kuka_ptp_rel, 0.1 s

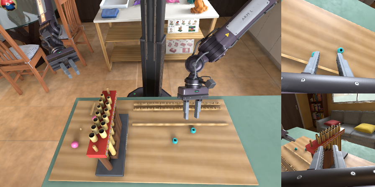R joints 48 64 -89 100 12 24 -121, 528 -114 288, 50 85 -17, 86 -50 0, 20. L joints 33 73 -80 108 -9 -46 -54, 458 356 128, 57 19 -80, 54 -82 19, 38. Torso joints 909. Base. Camera 831 310 662, -59 -28 -76, -37 93 -5

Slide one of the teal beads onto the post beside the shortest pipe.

L: PTP_REL {A1 -0.05, A2 -1.46, A3 -1.21, A4 -3.31, A5 0.64, A6 1.18, A7 -4.91}
